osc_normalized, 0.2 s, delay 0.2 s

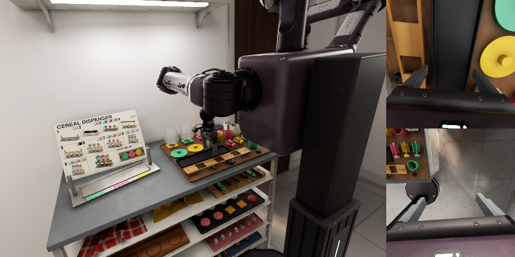R 362 -470 1210, 0 0 -100, 7 -100 0, 110. L 485 27 845, 0 -1 -100, 100 -1 0, 98. Base. Camera -351 521 1355, 84 -40 -36, -46 -88 -8

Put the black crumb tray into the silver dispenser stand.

[0.000, 0.000, 0.000, 0.000, 0.000, 0.000, -1.00, -0.001, -0.002, 0.002, 0.000, 0.000, 0.000, -0.78, 0.000, 0.000, 0.000]
